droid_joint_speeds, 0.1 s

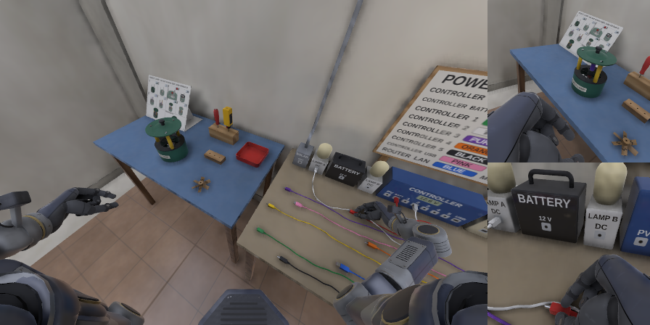R joints 58 20 2 74 45 -74 -20, 444 -489 23, 31 49 -82, 84 -54 0, 0, tips 15 35 124, 17 57 124, 6 44 74, -10 40 66, -21 39 59. L joints 80 20 -13 124 60 -104 25, 359 382 261, 45 -56 -69, -78 -62 0, 9, tips 15 -30 124, 15 -64 126, 7 -44 74, -10 -40 66, -21 -39 59. Torso joints 610. Base. Head 0 46. Camera 111 0 673, 70 0 -72, 0 -100 0

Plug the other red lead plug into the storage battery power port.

[0.02, -0.10, 0.02, 0.14, 0.00, -0.05, 0.00, 1.00, 0.000, 0.000, 0.000, 0.000, 0.000, 0.000, 0.000, 0.000, 0.000, 0.000, 0.000, 0.000, 0.000, 0.000, 0.000, 0.00, 0.00, 0.00, 0.00, 0.01, 0.00, 0.00, 0.90, 0.000, 0.000, 0.000, 0.000, 0.000, 0.000, 0.000, 0.000, 0.000, 0.000, 0.000, 0.000, 0.000, 0.000, 0.000, -0.001, 0.000, 0.000, 0.00, 0.00, 0.00]
